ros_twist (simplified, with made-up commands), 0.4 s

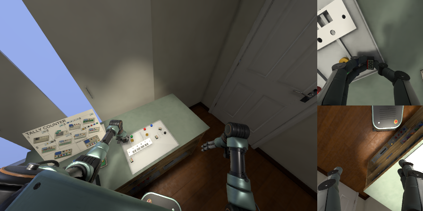R 452 -259 1014, 0 0 -100, 0 100 0, 126, tips 0 -75 146, 12 74 147, -12 74 147. L 461 402 813, 0 0 -100, -27 96 0, 11, tips 0 15 145, 12 -14 146, -12 -14 147. Base. Head 14 46. Camera 132 20 1664, 67 16 -72, 23 -97 0

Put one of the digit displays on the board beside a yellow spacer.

right_twist: {linear: {x: -0.001, y: 0.000, z: 0.000}, angular: {x: 0.00, y: 0.00, z: 0.00}}
right_gripper: {position: 0.126}
right_thumb: {thumb_x: 0.000, thumb_y: 0.000, thumb_z: 0.000}
right_index: {index_x: 0.000, index_y: 0.000, index_z: 0.000}
right_middle: {middle_x: 0.000, middle_y: 0.000, middle_z: 0.000}
left_twist: {linear: {x: -0.002, y: 0.002, z: 0.094}, angular: {x: 0.00, y: 0.00, z: 0.00}}
left_gripper: {position: 0.000}
left_thumb: {thumb_x: 0.000, thumb_y: 0.000, thumb_z: 0.000}
left_index: {index_x: 0.000, index_y: 0.000, index_z: 0.000}
left_middle: {middle_x: 0.000, middle_y: 0.000, middle_z: 0.000}
cmd_vel: {linear: {x: 0.000, y: 0.000}, angular: {z: 0.000}}
head: {pan: 0.00, tilt: 0.00}
